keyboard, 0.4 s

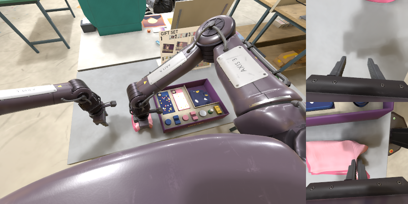R -51 633 219, 0 100 -1, 23 -1 -97, 4. L -277 644 247, 0 100 0, 24 0 -97, 55. Base. Head -14 60. Camera 691, 0 87 50, 100 0 0

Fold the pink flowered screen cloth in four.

R> a7 r9 w25 x4
